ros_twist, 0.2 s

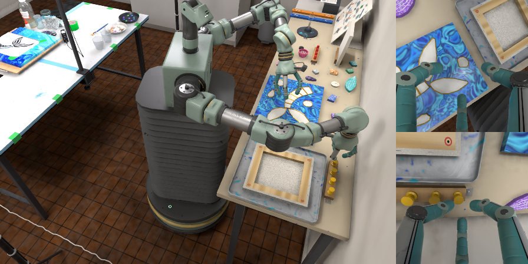R 673 -219 87, 11 14 -98, 64 75 17, 30, tips 0 -23 147, 20 12 147, -20 12 147. L 458 17 190, 22 -41 -88, -24 -90 36, 70, tips 0 43 147, 37 -22 147, -37 -22 147. Base. Camera 212 -1090 1074, -10 68 -73, 99 14 0

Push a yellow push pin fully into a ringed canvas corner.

right_twist: {linear: {x: 0.007, y: -0.009, z: -0.116}, angular: {x: 0.00, y: 0.00, z: 0.00}}
right_gripper: {position: 0.030}
right_thumb: {thumb_x: 0.000, thumb_y: 0.000, thumb_z: 0.000}
right_index: {index_x: 0.000, index_y: 0.000, index_z: 0.000}
right_middle: {middle_x: 0.000, middle_y: 0.000, middle_z: 0.000}
left_twist: {linear: {x: 0.000, y: 0.000, z: 0.000}, angular: {x: 0.00, y: 0.00, z: 0.00}}
left_gripper: {position: 0.070}
left_thumb: {thumb_x: 0.000, thumb_y: 0.000, thumb_z: 0.000}
left_index: {index_x: 0.000, index_y: 0.000, index_z: 0.000}
left_middle: {middle_x: 0.000, middle_y: 0.000, middle_z: 0.000}
cmd_vel: {linear: {x: 0.000, y: 0.000}, angular: {z: 0.00}}
